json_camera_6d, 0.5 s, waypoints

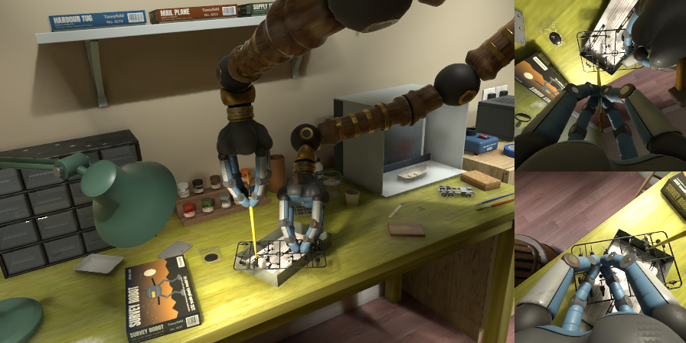R 106 182 963, -8 95 -30, -53 22 82, 7, tips 0 -14 179, 14 0 179, 1 12 178, -12 -1 179. L -15 62 905, 11 98 18, 79 -20 58, 1, tips 0 10 178, 11 0 178, 0 -11 178, -10 0 178. Camera 574, -8 -93 -35
{"right": {"position": [0.106, 0.182, 0.963], "rotation": [-0.846, -0.226, -0.484, -0.528, 0.217, 0.821], "gripper": 0.007, "thumb": [0.000, -0.014, 0.179], "index": [0.014, 0.000, 0.179], "middle": [0.001, 0.012, 0.178], "ring": [-0.012, -0.001, 0.179]}, "left": {"position": [-0.015, 0.062, 0.905], "rotation": [-0.601, -0.081, 0.795, 0.792, -0.200, 0.577], "gripper": 0.001, "thumb": [0.000, 0.010, 0.178], "index": [0.011, 0.000, 0.178], "middle": [0.000, -0.011, 0.178], "ring": [-0.010, 0.000, 0.178]}}

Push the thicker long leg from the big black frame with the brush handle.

{"right": {"position": [0.108, 0.183, 0.964], "rotation": [-0.846, -0.224, -0.483, -0.527, 0.217, 0.822], "gripper": 0.013, "thumb": [0.000, -0.014, 0.179], "index": [0.014, 0.000, 0.179], "middle": [-0.004, 0.018, 0.180], "ring": [-0.018, 0.004, 0.182]}, "left": {"position": [-0.014, 0.074, 0.910], "rotation": [-0.600, -0.081, 0.796, 0.792, -0.200, 0.577], "gripper": 0.000, "thumb": [0.000, -0.015, 0.161], "index": [-0.024, 0.001, 0.151], "middle": [0.001, 0.026, 0.148], "ring": [0.026, -0.001, 0.150]}}
